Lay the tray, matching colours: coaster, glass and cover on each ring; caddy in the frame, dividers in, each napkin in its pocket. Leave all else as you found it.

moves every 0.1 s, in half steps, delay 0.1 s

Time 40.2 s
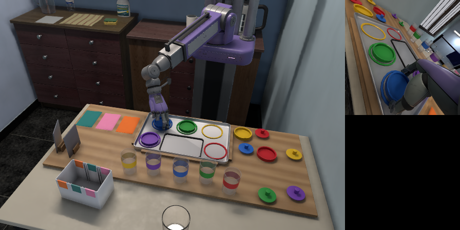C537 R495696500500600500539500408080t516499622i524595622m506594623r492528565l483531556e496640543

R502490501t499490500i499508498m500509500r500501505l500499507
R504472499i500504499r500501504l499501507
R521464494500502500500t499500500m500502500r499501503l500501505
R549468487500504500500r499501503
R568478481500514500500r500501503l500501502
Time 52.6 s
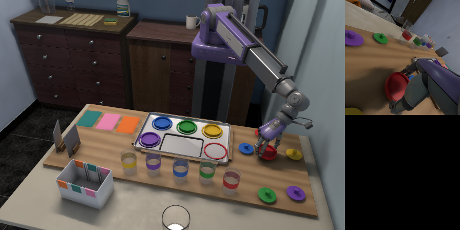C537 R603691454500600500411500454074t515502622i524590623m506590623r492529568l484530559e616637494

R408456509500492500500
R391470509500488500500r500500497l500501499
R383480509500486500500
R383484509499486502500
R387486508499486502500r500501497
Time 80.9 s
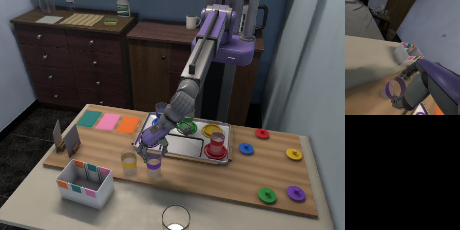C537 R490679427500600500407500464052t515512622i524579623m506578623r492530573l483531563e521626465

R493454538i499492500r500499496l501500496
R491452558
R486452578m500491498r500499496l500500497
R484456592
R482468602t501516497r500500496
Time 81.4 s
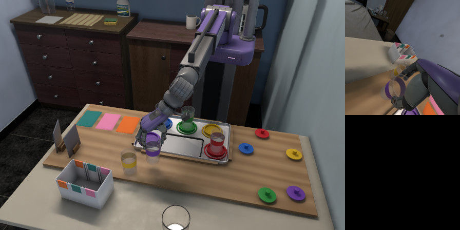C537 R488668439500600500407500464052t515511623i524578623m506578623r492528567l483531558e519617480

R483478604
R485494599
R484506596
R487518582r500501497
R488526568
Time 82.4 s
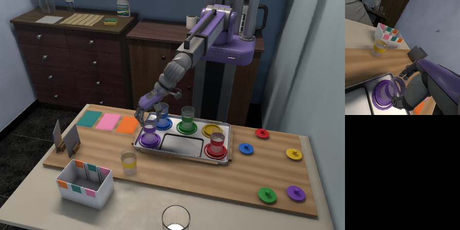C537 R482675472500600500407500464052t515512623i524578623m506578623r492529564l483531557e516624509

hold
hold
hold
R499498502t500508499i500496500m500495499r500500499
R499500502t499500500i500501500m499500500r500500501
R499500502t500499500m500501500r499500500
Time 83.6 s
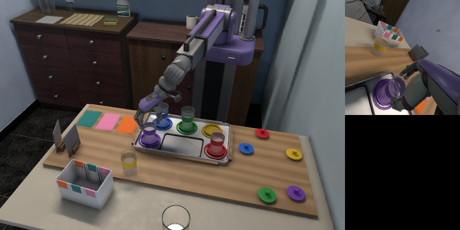C537 R482677472500600500407500464065t515505623i524586623m506585623r493529566l483531557e516624509

R498462495t500495499i500507499m500508500l500499508
R489452471500498500500t500499499r499501506l499501508
R479456444500496500500m500502500r500502504
R470470416500494500500r500501503l500502505
R464488401500492500500r500501503
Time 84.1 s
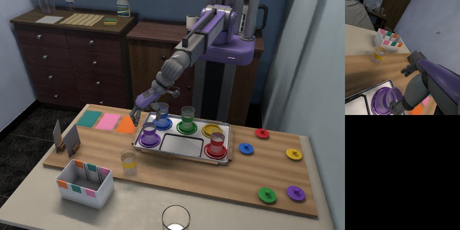C537 R479667461500600500408500462076t515502622i524593622m506593623r492531576l482532568e512617499

R462498394500492500500
R463500399498494499500l500500502
R467500406498494499500
R471502418498494499500
R476504433497494501500
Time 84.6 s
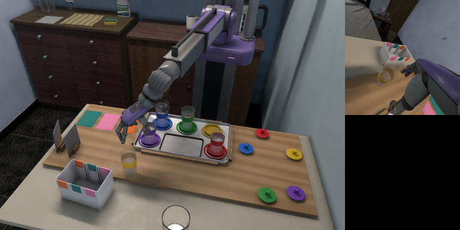C537 R470668436501600501410501456076t515502622i524593622m506593623r492531579l482532571e502617475

R481506449497496501500
R486510466
R492514480
R496510492
hold
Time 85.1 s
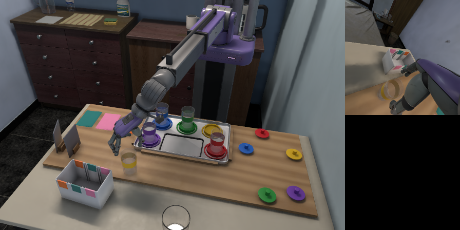C537 R467671427500600500411500455076t515502622i524593622m506593623r492531579l482532571e499620467

hold
hold
R499516502t500503501i499496501m500497500
R501534503t500506501i499493501m500493500
R501540503t500509500i500490501m500490500
R501532503t500510500i500490500m500490500
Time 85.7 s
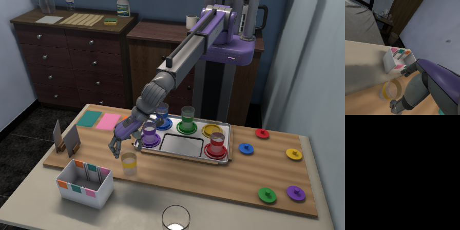C537 R467676427500600500411500455067t515506622i523587623m506589623r492531579l482532571e499624467

R501518503t500508500i500490500m500490500
Rt500506500i500499500m500495500
Rt500496500i500501500m500499500
R499500502t501502499i500498500m500497499r500499498l501500499
Rt501509499i499494500m500494499r500499496l501499496
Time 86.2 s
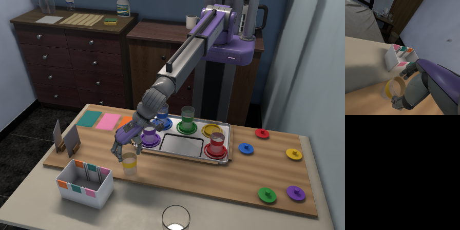C537 R467679427500600500411500455056t515510622i524582623m506581623r492531579l482532571e500627467

Rt501513498i499493499m500492498l502499496
Ri499494500r500499496l502499496
R501494503t500515498i500491499m500489498r500499496l502500496
R506480508r500499496l501499496
R518466515r500499496l501499496
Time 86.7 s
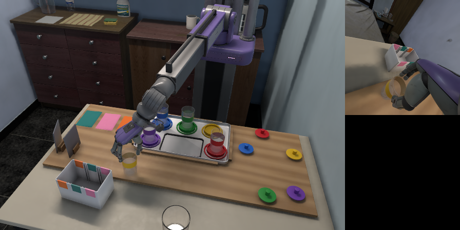C537 R467679428500600500411500455052t515512622i524579623m506578623r492530573l484531564e500626467

R540460531r500499496l500499496
R562464547t500516497r500499496
R581468561500502500500r500499496
R589470566500504500500r500499496l500501499
R592474570502504501500
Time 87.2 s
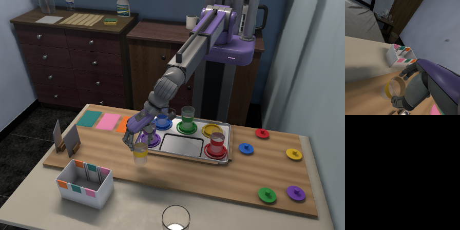C537 R481671438500600499410500456051t515512623i524579623m506578623r492528568l483530559e515619479

R594476570503504499500
R594480570501504498500r500500497l500501499
R594482570
R594486570500504500500
R596488571
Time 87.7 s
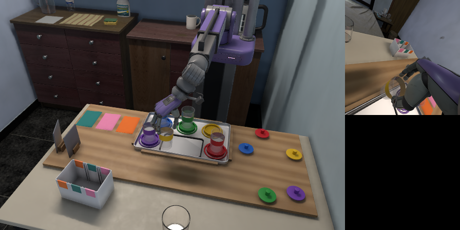C537 R505666455500600499409500458051t515512623i524579623m506578623r492528565l483531557e537615497

R596494573503504499500
R596498573
R594502570501504498500r500501498
R596504571
R592506570501504498500
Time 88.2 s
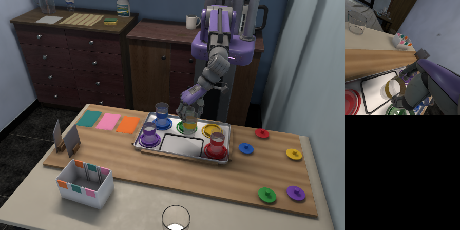C537 R529665473500600499408499461051t515512623i524579623m506578623r492528564l483531557e558615514

R589508566503504499500
R581512559
R569518551
R548530538501502498500
R530538525
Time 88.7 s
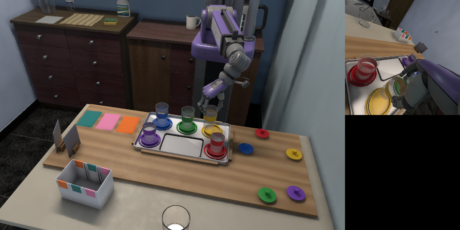C537 R550669487500600500407500463051t515512623i524579623m506578623r492529564l483531556e573619527

R513536511
R502528505
R499514502
hold
hold
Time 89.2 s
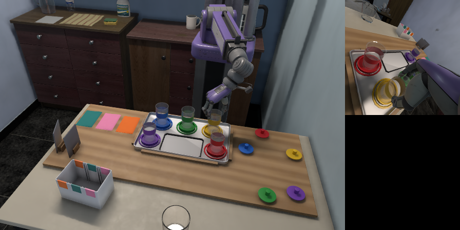C537 R553676490500600500407500464051t515512623i524579623m506578623r492529564l483531556e575624528

R497498501
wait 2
R499500502t500512498i499494500m500493499
R499502502t500504500i500498500m500498500r500500499
Rt500499500i500501500m500501500r500500501
Rr499500500
Rt500499500r500500499
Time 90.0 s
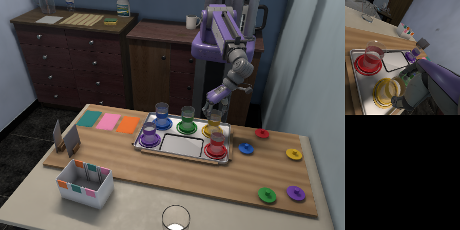C537 R553677489500600500407500464054t515511623i524580623m506580623r492529564l483531557e575624528

Ri500501500m500501500r500500499
Rt500497500i500503500m500503500
R497496501t500494499i500507500m500508499r500500503l500500504
R497486501t500496499i500507500r500499505
R497474501t500499500m500505500r499501508l500500509
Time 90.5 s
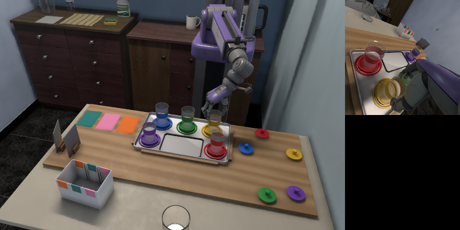C537 R553676489500600500407500464067t515505622i524587623m506587623r493528567l483531559e575623528

R499466502t500501500l500499507
R499462502r499501504l500501507
R499464502t500501500i499500500r500501503l500502506
R497470501r500501503l500502504
R497482501r500501502
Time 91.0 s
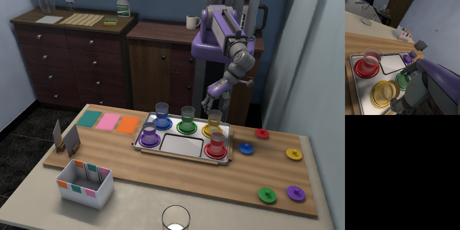C537 R553668489500600500407500464067t515507622i524589623m506589623r492530576l482532569e575616528

Rr500501502l500500502
hold
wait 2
R517498499500498500500t500502500i500497500m500498500
R538500500500496500500t500505500i500493500m500495500
R566502499500494500500t500508500i500491500m500492500
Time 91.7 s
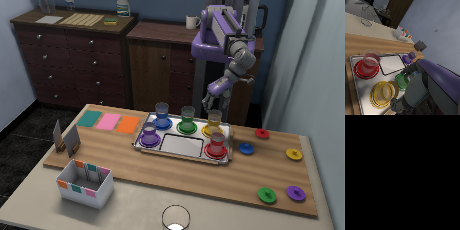C537 R555667489500600500407500463065t515508622i523587623m506588623r492531578l482532571e577616528

R583504499500492500500t500510500i500490500m500490500
R600508498500490500500t500508500i500489500m500489500
R606512498500490500500t500506500i500495500m500495500
R611520498500488500500t500505500i500496500m500495500
R609528497501488498500t500505500m500496500
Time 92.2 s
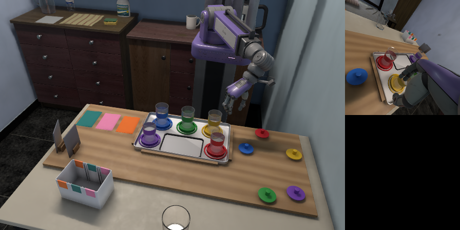C537 R578669488499600500410499456040t515519622i523573623m506575623r492531578l482532571e597619528

R604536498499486497500t500498499i500497500m500497499r500500499
R596544499499486497500t500499500i500499500m500499500
R583548499501488498500t500502500
R568550498501492498500t500507499i500498500m500497500l501500499
R547548499t500501500i501500500m500499500l500501500
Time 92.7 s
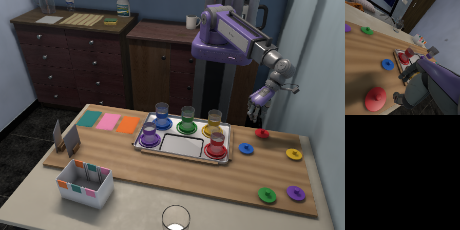C537 R603680488499600500415499447034t515522622i523571623m506571623r492531578l482532570e615628528

R530546500t500501500i500501500
R516536501i500501500m500501500
R506528502
R499514502
hold
